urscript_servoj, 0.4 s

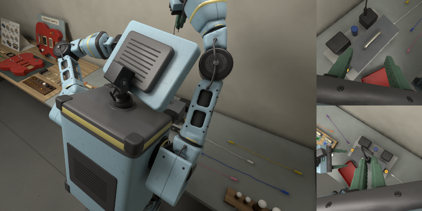R joints 157 2 -80 42 115 -103 8, 487 3 616, 32 33 -89, 71 -70 -1, 9. L joints 146 56 -94 126 111 -65 18, 410 138 358, 34 -47 -81, -82 -58 0, 60. Torso joints 456. Base. Camera -203 -334 864, 60 39 -70, 54 -84 -1
servoj([2.7473, 0.0409, -1.3905, 0.7284, 2.0137, -1.7990, 0.1310]) # right
rq_move(235) # right
servoj([2.5489, 0.9834, -1.6416, 2.1927, 1.9302, -1.1362, 0.3100]) # left
rq_move(116) # left
set_torso([0.456])
set_base([0.000, 0.000, 0.0000])

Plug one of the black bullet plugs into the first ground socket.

servoj([2.7476, 0.0401, -1.3908, 0.7279, 2.0135, -1.7992, 0.1302]) # right
rq_move(255) # right
servoj([2.5486, 0.9843, -1.6416, 2.1927, 1.9303, -1.1360, 0.3093]) # left
set_base([0.000, 0.000, 0.0001])
